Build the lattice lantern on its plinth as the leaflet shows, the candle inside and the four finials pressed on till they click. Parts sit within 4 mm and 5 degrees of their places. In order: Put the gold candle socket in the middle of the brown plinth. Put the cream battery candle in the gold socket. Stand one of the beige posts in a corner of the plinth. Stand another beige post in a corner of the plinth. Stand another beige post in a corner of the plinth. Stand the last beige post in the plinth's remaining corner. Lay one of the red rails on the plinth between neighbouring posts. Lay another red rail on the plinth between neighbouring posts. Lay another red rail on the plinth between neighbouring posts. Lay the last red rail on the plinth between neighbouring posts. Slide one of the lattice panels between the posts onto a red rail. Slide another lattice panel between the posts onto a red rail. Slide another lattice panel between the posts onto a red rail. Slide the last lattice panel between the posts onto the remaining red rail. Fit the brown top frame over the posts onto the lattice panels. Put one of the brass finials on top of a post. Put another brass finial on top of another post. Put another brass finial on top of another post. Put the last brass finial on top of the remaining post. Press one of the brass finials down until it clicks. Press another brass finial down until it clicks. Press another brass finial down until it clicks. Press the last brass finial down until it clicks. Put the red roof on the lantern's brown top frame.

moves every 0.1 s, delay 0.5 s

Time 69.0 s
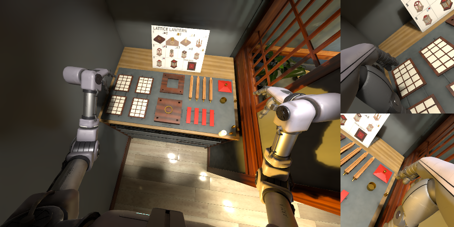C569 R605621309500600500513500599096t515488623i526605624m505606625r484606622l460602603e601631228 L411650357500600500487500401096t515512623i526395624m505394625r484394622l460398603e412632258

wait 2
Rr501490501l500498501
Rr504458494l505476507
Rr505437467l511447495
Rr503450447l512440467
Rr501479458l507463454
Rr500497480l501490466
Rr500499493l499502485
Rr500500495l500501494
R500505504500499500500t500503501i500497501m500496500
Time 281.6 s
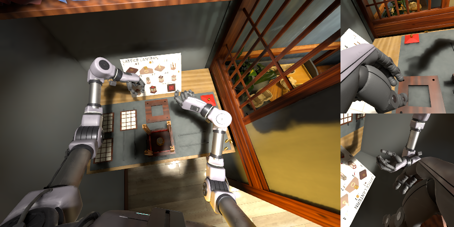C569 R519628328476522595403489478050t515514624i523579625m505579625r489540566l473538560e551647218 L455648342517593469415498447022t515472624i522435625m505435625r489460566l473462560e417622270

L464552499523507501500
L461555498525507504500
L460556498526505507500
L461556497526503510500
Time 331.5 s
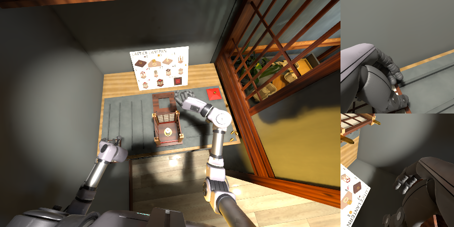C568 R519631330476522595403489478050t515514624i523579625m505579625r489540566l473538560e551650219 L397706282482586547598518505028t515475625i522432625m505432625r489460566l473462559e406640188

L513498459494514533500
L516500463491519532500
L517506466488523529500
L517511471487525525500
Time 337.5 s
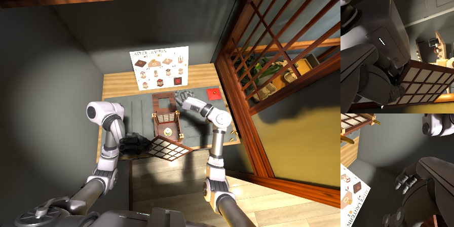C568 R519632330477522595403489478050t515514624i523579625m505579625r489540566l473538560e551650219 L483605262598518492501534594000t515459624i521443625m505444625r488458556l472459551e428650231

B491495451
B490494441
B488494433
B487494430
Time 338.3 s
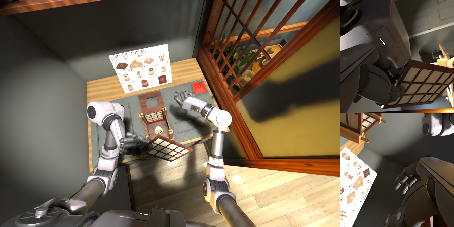C569 R522629332479522595402489481050t515514624i523579625m505579625r489540566l473538560e549648222 L484603266598518489505534594000t515459624i521444625m505444625r488458556l472459551e427647235

L499500500 B492496456
Lt503475489i499518492 B494497468
B497498482
hold
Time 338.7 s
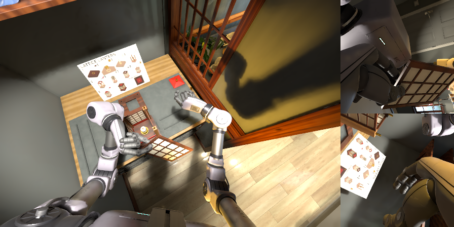C569 R521631329478522595403489480050t515514624i523579625m505579625r489540566l473538560e551650219 L484605262598518491502534594000t515459624i521443625m505444625r488458556l472459551e428649230

hold
hold
hold
hold
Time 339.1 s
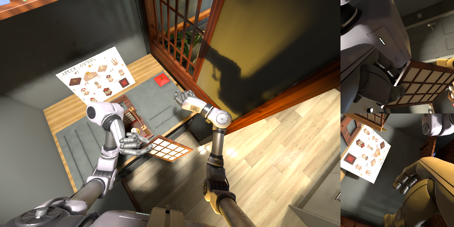C569 R522634325477522595403489479050t515514624i523579625m505579625r489540566l473538560e553653215 L485608258598518492501534594000t515459624i521444625m505444625r488458556l472459551e430653227

hold
L495502503500499505500
L488504507500499512500
L478505513501497521500
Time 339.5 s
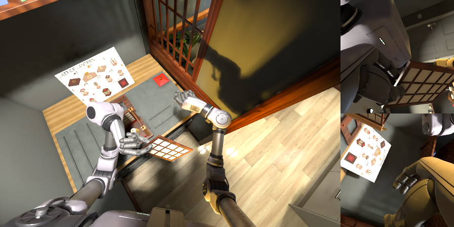C569 R521634326476522595403489478050t515514624i523579625m505579625r489540566l473538560e553653215 L485608258598518493501534594000t514459624i521444625m505444625r488458556l472459551e430653227

L472507517501494528500
L467508519501491532500
L466508519502488533500
L466507519504486532500
L466507518505485531500
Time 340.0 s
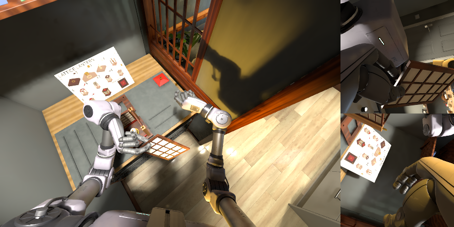C569 R521634326476522595403489478050t515514624i523579625m505579625r489540566l473538560e553653215 L482609260596526494497534594000t514459624i521444625m505444625r488458556l472459551e425651229

L470508515505487526500
L475510512505490521500
L485509508504494513500
L493507503502497506500
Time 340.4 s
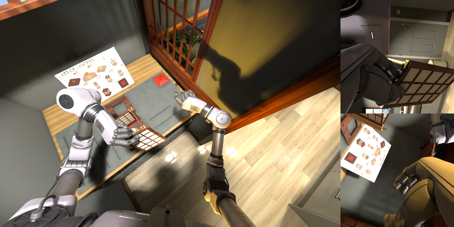C569 R521634326476522595403489478050t515514624i523579625m505579625r489540566l473538560e553653215 L468614268574567506470525592000t514459624i521444625m505444625r488458556l472459551e402639239

L498504500
L499501500
hold
hold
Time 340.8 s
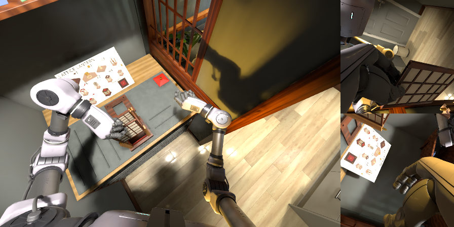C569 R521634326476522595403489478050t515514624i523579625m505579625r489540566l473538560e553653215 L454618275542588522449503586000t514459624i521444625m505445625r488458556l472459551e388626242

hold
hold
hold
Lt504476489m500516491
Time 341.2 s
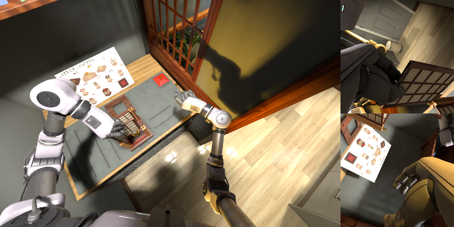C569 R521634326476522595403489478050t515514624i523579625m505579625r489540566l473538560e553653215 L451621277534591526445497584000t514459624i521444625m505445625r488458556l472459551e386625241

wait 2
L499500500500500499500
L498500500500500498500
L498502500501499497500
L499504500501499497500
L499507499500500498500
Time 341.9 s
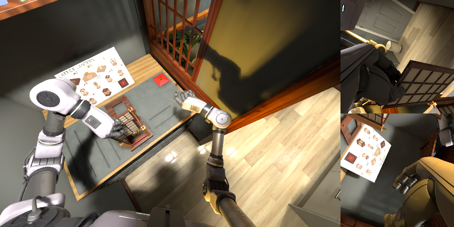C569 R521634326476522595403489478050t515514624i523579625m505579625r489540566l473538560e553653215 L451621277534591526445497584000t515459624i521444625m505445625r488458556l472459551e386625241

L500511500
L500511500
L500508500
L499504500
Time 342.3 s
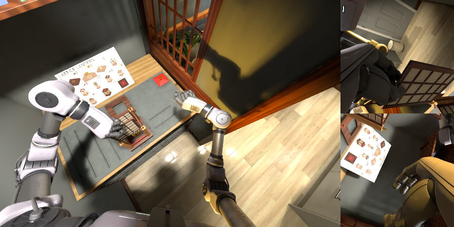C569 R521634326476522595403489478050t515514624i523579625m505579625r489540566l473538560e553653215 L450622277536589527444498583000t515459624i521444625m505445625r488458556l472459551e383622239

hold
L500500500
hold
hold
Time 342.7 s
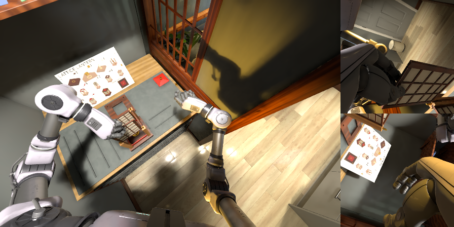C569 R521634326476522595403489478050t515514624i523579625m505579625r489540566l473538560e553653215 L450625277538589526445499583000t515459624i521444625m505445625r488457556l472459551e381622235

hold
L501501500
L501502500
L500503500
L499504500
L500504500
L500503500
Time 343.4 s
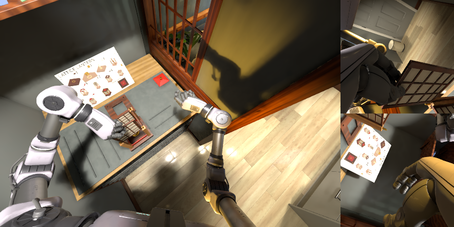C569 R521634326476522595403489478050t515514624i523579625m505579625r489540566l473538560e553653215 L450626277538589526445499583000t515459624i521444625m505445625r488458556l472459551e381622234

L500503500
hold
hold
hold
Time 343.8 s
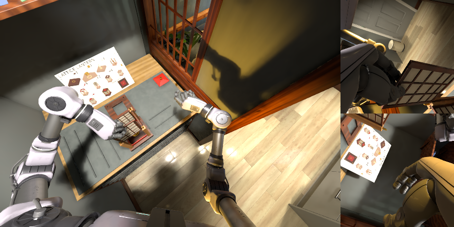C569 R521634326476522595403489478050t515514624i523579625m505579625r489540566l473538560e553653215 L450628277537589526444499583000t515459624i521444625m505445625r488458556l472459551e381623234

L500507500
L500516500
L500528500
L500537500
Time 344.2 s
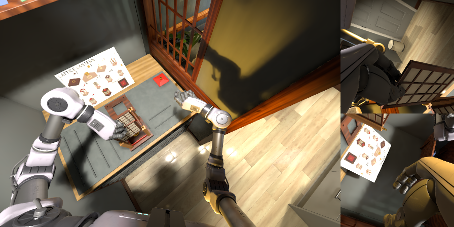C569 R521634326476522595403489478050t515514624i523579625m505579625r489540566l473538560e553653215 L450629277538589526445499583000t515459624i521444625m505445625r488458556l472459551e381623233

L500544500
L500546500501500500500
L500545500
L500540499
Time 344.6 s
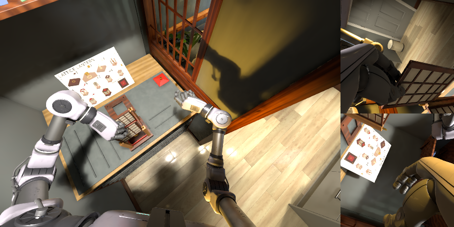C569 R521634326476522595403489478050t515514624i523579625m505579625r489540566l473538560e553653215 L450634277538589526445499583000t515459624i521444625m505445625r488458556l472459551e381624231

L500532500t504477489i499518491m500516490
L500521500
L500512500
L500506500
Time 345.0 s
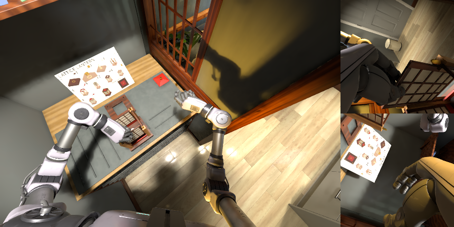C569 R521634326476522595403489478050t515514624i523579625m505579625r489540566l473538560e553653215 L450654277538589527445498583000t515459624i521444625m505445625r488458556l472459551e385631223

L500502500
hold
hold
Lt502487496i499509497m500508496
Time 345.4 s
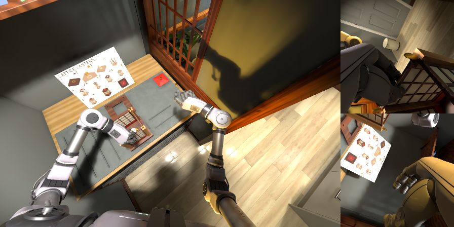C569 R521634326477522595403489478050t515514624i523579625m505579625r489540566l473538560e553653215 L450666277538589527445498583000t515460624i521445625m505446625r488458556l472459551e390636217

L500499500t500499500i500500501m500501500
Lt500501500i500499500m500499500
hold
L499500500t500500499i500499499m500499499
L499498500t500500499
L498491499499499500500t500505500i500495500m500495500
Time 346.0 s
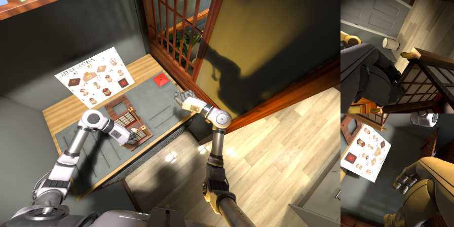C569 R521634326476522595403489478050t515514624i523579625m505579625r489540566l473538560e553653215 L450667277538589527445498583001t515461624i521445625m505445625r488458556l472459551e390636217

L497483501498497500500t500510500i501492500m500492500r500502505l500502504
L499477511495490499500m500493501r500502506l500501504
L504475522492481499500t500505500r500502506l500501504
L510480537489473499500m500498501r500501505l500501504
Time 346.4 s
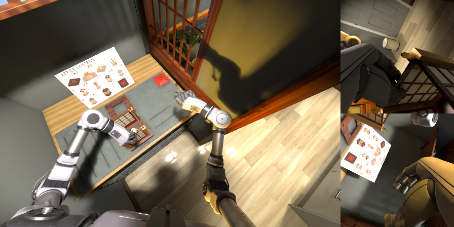C569 R521634326476522595403489478050t515514624i523579625m505579625r489540566l473538560e553653215 L450667277538589527445498583005t515463624i521443625m505443625r488458556l472459551e390636217

L514487548487467500500m500499500l500501504
L515494555486464501500l500501504
L513498555487465503500r500500501
L509502555487465504500
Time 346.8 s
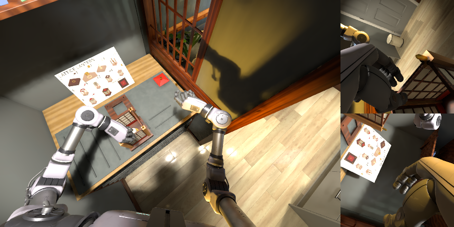C569 R521634326476522595403489478050t515514624i523579625m505579625r489540566l473538560e553653215 L450659280535590526436503576021t515472624i522435625m505436625r489460561l473461554e387633220

L505505554486464506500
L500508547487466507500
L496509541488469507500
L494508530491477506500
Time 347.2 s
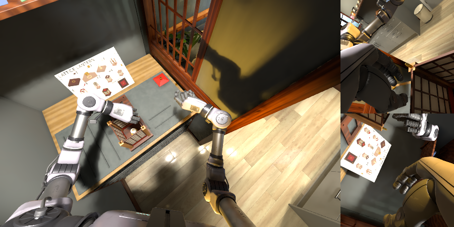C569 R521634326477522595403489479050t515514624i523579625m505579625r489540566l473538560e553653215 L454654301522595521407514535023t515472624i522434625m505435625r489460565l473462559e396637232

L494506519495485504500
L497504509498492502500
hold
L500500500
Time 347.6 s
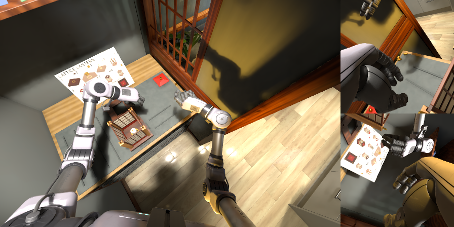C569 R521634326477522595403489479050t515514624i523579625m505579625r489540566l473538560e553653215 L455657322506600507402507481023t515472624i522434625m505435625r489460566l473462560e407638246

hold
hold
hold
B502504505
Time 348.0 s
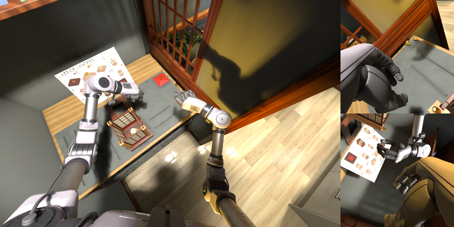C569 R521634326477522595403489478050t515514624i523579625m505579625r489540566l473538560e553653215 L453659329501600499408500462023t515472624i522434625m505435625r489460566l473462560e411637252

B507514518
B514528534
B519539548
B522546556
B522547558
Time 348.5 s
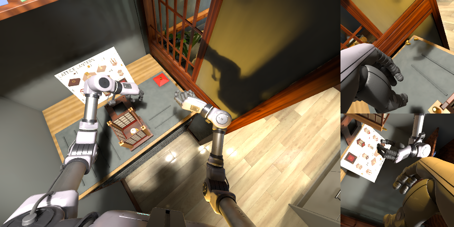C569 R521634326476522595403489478050t515514624i523579625m505579625r489540566l473538560e553653215 L453659329500600500408500462023t515472624i522434625m505435625r489460566l473462560e411637251

B519541550
B515531538
B508517521
hold
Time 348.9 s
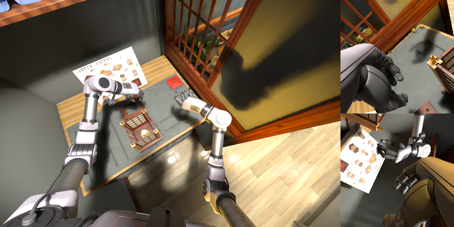C569 R514631330473522594404489475050t515514624i523579625m505579625r489540566l473538560e552650217 L446655331500600500409500459023t515472624i522434625m505435625r489460566l473462560e410633252

hold
hold
hold
hold
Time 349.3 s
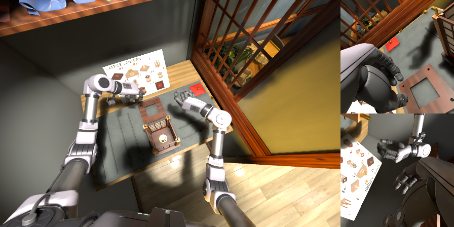C569 R511633334476522595403489478050t515514624i523579625m505579625r489540566l473538560e546652221 L444657336500600500408500461023t515472624i522434625m505435625r489460566l473462560e404635258

hold
L500510501t500503500i500497500m500497500
L500522502499500499500t500506500i501494500m500493500
L500538501498500498500t500509500i501491500m500490500
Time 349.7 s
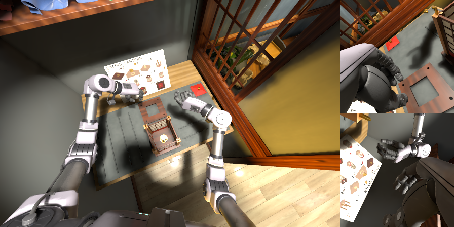C569 R519629329477522595403489479050t515514624i523579625m505579625r489540566l473538560e551648218 L451653333500600500407500462023t515472624i522434625m505435625r489460566l473462560e409631255

L500552501t500510500i501490500m500489500
L500561501t500511500i501489500m500489500
L499563500t500511500i501489500m500489500
L499562499501499501500t500510500i501491500m500491500
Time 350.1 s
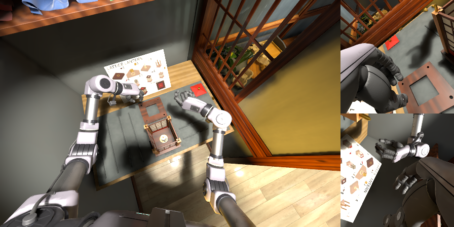C569 R519629329477522595403489479050t515514624i523579625m505579625r489540566l473538560e551648218 L451656333500600500407500462026t515474624i522433625m505433625r489460566l473462560e409632255

L500554498502499502500
L500541498502500502500
L500524499502500502500
L499510500
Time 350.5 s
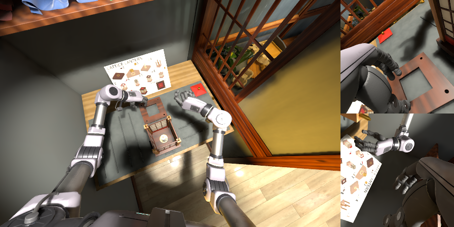C569 R519629329477522595403489479050t515514624i523579625m505579625r489540566l473538560e551648218 L451676334502600498407501462048t515484624i523422625m505421625r489460566l473462560e413635252

L500503500
hold
hold
hold
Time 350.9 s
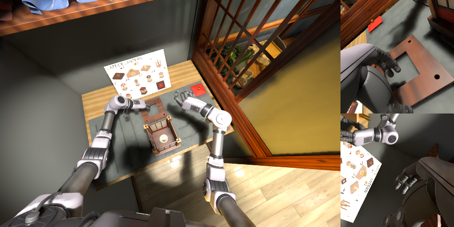C569 R519629329477522595403489479050t515514624i523579625m505579625r489540566l473538560e551648218 L451700333501600499408500462066t514494624i524413625m505412625r489460566l473462560e419638251

hold
L500506500t501494500i500505500m500503500
L499512501t501493500i499506500m500505500
L500515501t500493500i499506500m500505500
L500516501t500495500i499506500m500505500
L500511501t500496500i500505500m500505500
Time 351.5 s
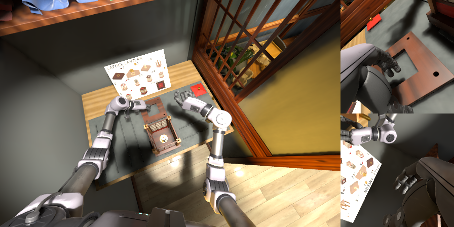C569 R519629329477522595403489479050t515514624i523579625m505579625r489540566l473538560e551648218 L451702333499600500408499462067t514494624i524413625m505412625r489460566l473462560e419638250

L499505500t500496500i500505500m500505500
Lt500497500i500505500m500505500
Lt500496500i500499500m500505500
Lt500501500m500505500
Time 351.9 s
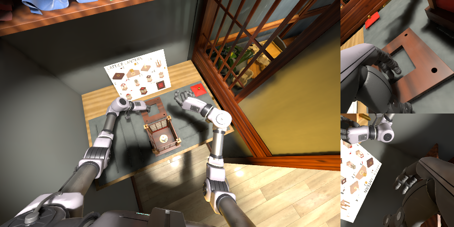C569 R519629329477522595403489479050t515514624i523579625m505579625r489540566l473538560e551648218 L451706333499600500408499462057t515489624i524418625m505416625r489460566l473462560e421638252

Lt500496500i500503500m500502499
Lt501484497i499509499m500508497r500499498l500500498
L500500500t502471493i499515498m500513496r500500497
L500497500t503469492i499515497m500515496r500500497l500500497
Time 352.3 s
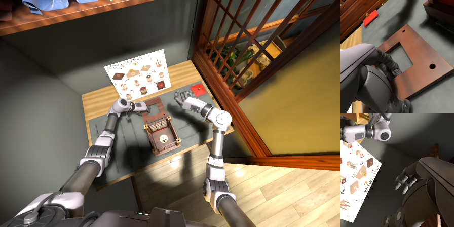C569 R519629329477522595403489479050t515514624i523579625m505579625r489540566l473538560e551648218 L451710333500600500408500462046t515484624i523424625m505422625r489460566l473462560e421638253

L500492500500500499500t503469492i499516497m500516496r500500497
L501481499499498498500t503469491m500516495r500500497l500500498
L503468498496495496500i499516497r500500497l500500498
L506455494490489492500r500499497l500500498
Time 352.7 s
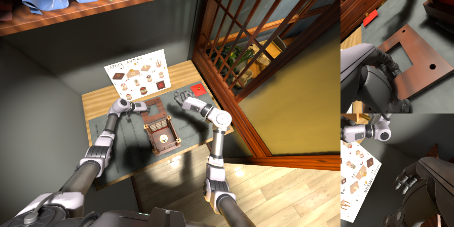C569 R519629329477522595403489479050t515514624i523579625m505579625r489540566l473538560e551648218 L451710333499600500408499462043t515482624i523425625m505424625r489460564l473462559e421638253

L509447490485484489500
L512442485482481488500i499517496r500499498l500499498
L514441483481481488500
L515441479483485490500r500499498l500499498
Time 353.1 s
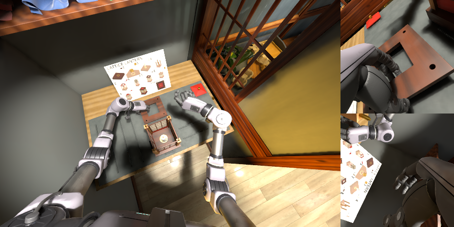C569 R519629329477522595403489479050t515514624i523579625m505579625r489540566l473538560e551648218 L451704333501600498409500460041t514481624i523425625m505425625r489460561l473462556e420638251

L516443476488490494500
L518446470496497498500
L519451464504505502500r500499499l500499499
L520459457511512506500
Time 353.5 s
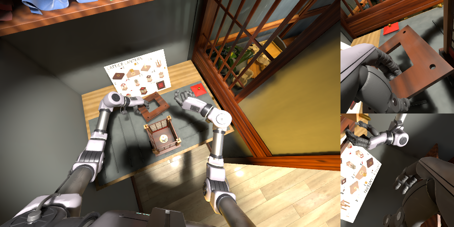C569 R519629329477522595403489478050t515514624i523579625m505579625r489540566l473538560e551648218 L456680327519596479422502438041t515481624i523425625m505425625r488459558l473462554e414638247

L519467451517517509500
L517481445518519510500
L515492441517519509500
L513502445513516507500
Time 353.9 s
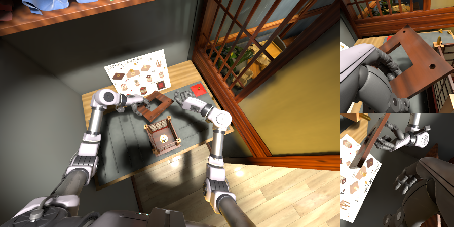C569 R519629329477522595403489478050t515514624i523579625m505579625r489540566l473538560e551648218 L463658317528591470430498429041t515481624i523425625m505425625r488458556l473461552e409637243

L509509458507510505500
L505510475503505503500
L503509488
L501505497500501500500
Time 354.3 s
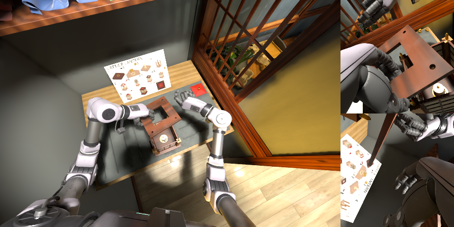C569 R519629330477522595403489478050t515514624i523579625m505579625r489540566l473538560e551648218 L471644293508599490414502449041t515481624i523425625m505425625r488457555l472460551e408640235

hold
hold
L500499500500500499500
hold
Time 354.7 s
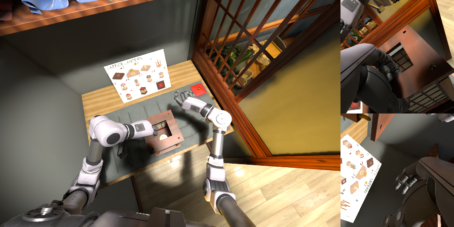C569 R519629329477522595403489479050t515514624i523579625m505579625r489540566l473538560e551648219 L474648277500600500408500461041t514481624i523425625m505425625r488457555l472460551e411644220

hold
L501501500500500499500t505469491
hold
L500502500501499499500
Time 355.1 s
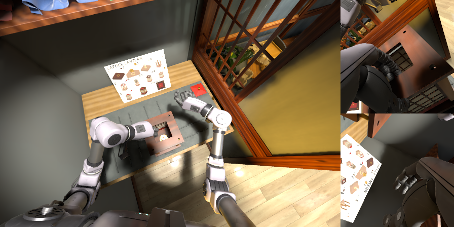C569 R519629329477522595403489479050t515514624i523579625m505579625r489540566l473538560e551648218 L474649277499600500408500461041t514481624i523425625m505425625r488457555l472460551e412644218

L500503500
L500503499500500499500
L501504500
L500506500
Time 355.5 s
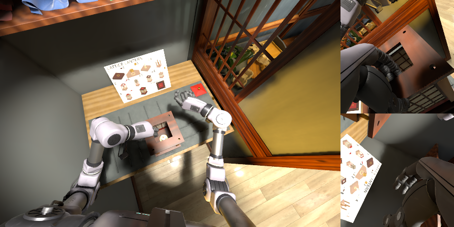C569 R519629329477522595403489479050t515514624i523579625m505579625r489540566l473538560e551648218 L474649277500600500408500461041t515481624i523425625m505425625r488457555l472460551e411644217

L500508500
L500509500
L500510500
L500508500
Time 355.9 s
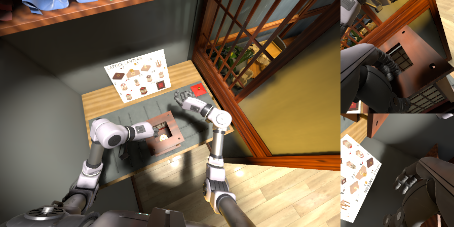C569 R519629329477522595403489479050t515514624i523579625m505579625r489540566l473538560e551648218 L474650277501600500408501461041t516481624i523425625m505425625r488457555l472460551e411644216

L500504500t502469491
L500502500
hold
hold
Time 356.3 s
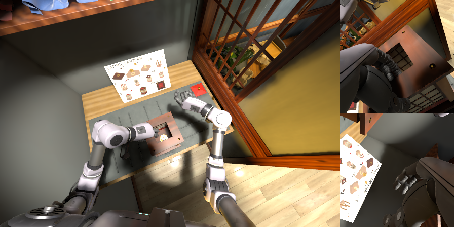C569 R519629329477522595403489479050t515514624i523579625m505579625r489540566l473538560e551648218 L474654277501600500408501461041t516481624i523425625m505425625r488457555l472460551e411644213

hold
R506502492498500500500 Lt501484497i499509499m500508498
R514504483496500501500 Lt501500500i500501500m500501500
R524506470493500501500 L501501500t500501500i500499500m500499500
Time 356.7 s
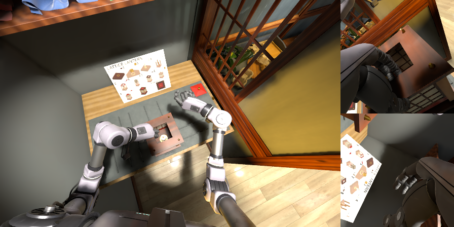C569 R519629329477522595403489479050t515514624i523579625m505579625r489540566l473538560e551648218 L474656277501600500408501461041t515481624i523425625m505425625r488457555l472460551e412644211

R531508461491500500500
R533509455489500499500 L501499500t500499500i500499500m500499500
R530508456489500498500 L501496500t500501500i500499500m500499500
R522506465491499498500 L502487501500500499500t500504500i500495500m500495500r500500501
R514504478494499498500 L506477503499500498500t500509500i501492500m500492500r500502505l500501504
